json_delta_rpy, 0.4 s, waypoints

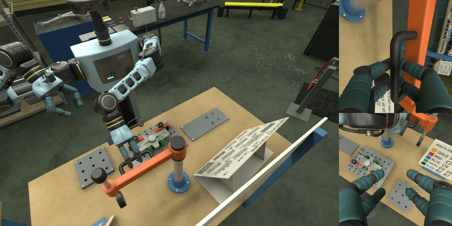R 391 -252 440, 49 29 -82, 51 -86 0, 36, tips 19 -26 131, 19 26 131, -19 26 131, -19 -26 131. L 633 -147 316, 71 0 -71, 71 0 71, 0, tips 18 4 128, 19 -4 129, -19 -5 129, -19 3 128. Base. Camera 939 -170 862, -58 33 -74, 54 84 -5

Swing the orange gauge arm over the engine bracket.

{"right": {"position": {"x": -3.5, "y": 0.2, "z": 1.1}, "rotation": {"roll": 0.0, "pitch": -0.2, "yaw": 0.0}, "grip": 0.31, "index": {"index_x": 0.0, "index_y": 0.1, "index_z": 0.0}, "middle": {"middle_x": 0.0, "middle_y": 0.3, "middle_z": 0.1}, "ring": {"ring_x": 0.0, "ring_y": -0.3, "ring_z": 0.1}}, "left": {"position": {"x": -12.0, "y": 2.7, "z": 4.4}, "rotation": {"roll": 0.0, "pitch": 0.0, "yaw": -3.1}, "thumb": {"thumb_x": 0.0, "thumb_y": -6.1, "thumb_z": -3.1}, "index": {"index_x": 0.0, "index_y": 15.5, "index_z": -9.5}, "middle": {"middle_x": 0.0, "middle_y": 15.5, "middle_z": -9.5}, "ring": {"ring_x": 0.0, "ring_y": -13.6, "ring_z": -8.1}}, "base": {"forward": 0.1, "left": -0.2, "turn_left": 0.0}}
